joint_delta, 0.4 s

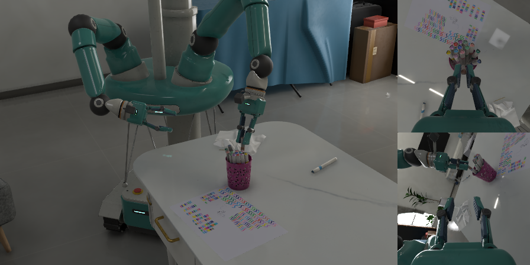R joints -18 70 85 77 59 92, 472 215 187, -21 95 -23, 57 -8 -82, 43. L joints 41 26 107 21 23 99, 470 461 153, 42 -13 -90, -30 -95 0, 11. Torso joints 343. Camera 1786 806 832, -84 -32 -43, -33 94 -4

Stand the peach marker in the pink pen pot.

L508528501537475454489
